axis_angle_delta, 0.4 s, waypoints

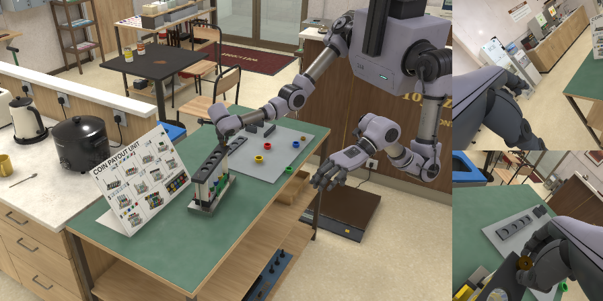R 559 -315 205, 0 0 -100, -62 -79 0, 20, tips 15 28 124, 22 64 125, 5 63 125, -12 42 56, -28 40 51. L 470 294 367, 34 -3 -94, -94 -3 -33, 96, tips 15 12 123, 26 -105 124, 5 -106 125, -16 -106 122, -40 -102 103. Base. Camera 1146 1071 1116, -34 -78 -53, -91 41 -3

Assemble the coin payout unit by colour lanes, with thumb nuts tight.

right position: 0.0 -0.1 0.0; rotation: 0.00 0.00 1.00 4.5; gripper: 2.0; thumb: 0.0 -0.1 0.0; index: 0.0 0.1 0.0; middle: 0.0 0.1 0.0; ring: 0.0 0.0 0.0; little: 0.0 -0.1 0.1
left position: 0.0 0.0 0.0
base: 0.0 0.0 0.0
